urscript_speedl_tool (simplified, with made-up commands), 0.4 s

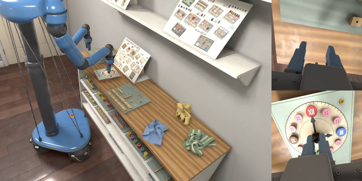R -158 998 1560, 0 100 0, 45 0 -89, 13. L -409 958 1890, 4 100 6, 55 3 -83, 44. Base. Camera 1862, 6 61 79, 100 -10 0

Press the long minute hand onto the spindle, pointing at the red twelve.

right: speedl(in_tool([-0.001, -0.001, -0.008, 0.00, 0.00, 0.00]), a=5)
right: rq_move(255)
left: speedl(in_tool([0.000, 0.000, 0.000, 0.00, 0.00, 0.00]), a=5)
left: rq_move(135)
set_base([0.000, 0.000, 0.000])
